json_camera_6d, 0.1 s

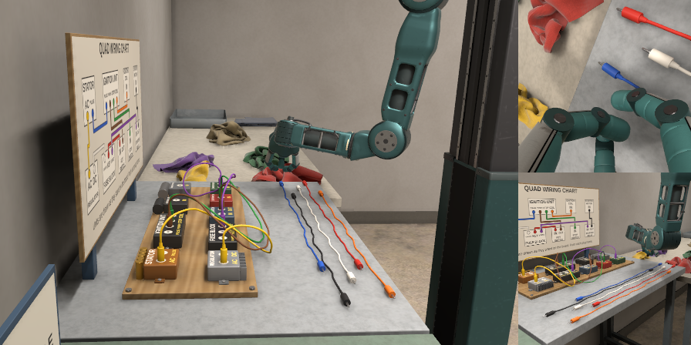R 67 -23 1561, -6 59 80, -6 80 -59, 15, tips 0 15 130, 14 8 153, -14 8 153. Base. Camera 1310, 3 -97 -24
{"arm": {"position": [0.067, -0.023, 1.561], "rotation": [0.996, 0.085, 0.008, -0.063, 0.802, -0.595], "gripper": 0.015, "thumb": [0.000, 0.015, 0.130], "index": [0.014, 0.008, 0.153], "middle": [-0.014, 0.008, 0.153]}, "base": [0.000, 0.000, 0.000]}

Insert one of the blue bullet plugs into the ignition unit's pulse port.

{"arm": {"position": [0.074, -0.008, 1.568], "rotation": [0.999, 0.020, 0.040, 0.004, 0.853, -0.521], "gripper": 0.014, "thumb": [0.000, 0.015, 0.131], "index": [0.014, 0.008, 0.153], "middle": [-0.014, 0.008, 0.153]}, "base": [0.000, 0.000, 0.000]}
